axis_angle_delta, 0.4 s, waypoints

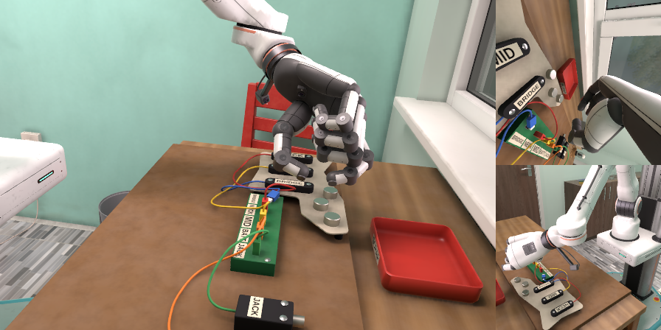R 675 5 867, -6 -78 -62, 100 -5 -4, 10, tips 24 44 155, 25 90 157, 9 62 106, -14 57 94, -30 56 84. Base. Camera 645 -515 1106, -12 91 -40, 99 15 6

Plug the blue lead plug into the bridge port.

position: -4.9 6.8 -0.9; rotation: 0.04 -0.11 -0.99 19.0; gripper: 1.0; thumb: 0.0 0.1 0.0; index: 0.0 -0.1 0.0; middle: 0.0 0.0 0.0; ring: 0.0 0.1 -0.1; little: 0.0 0.0 0.0
base: 0.0 0.0 0.0
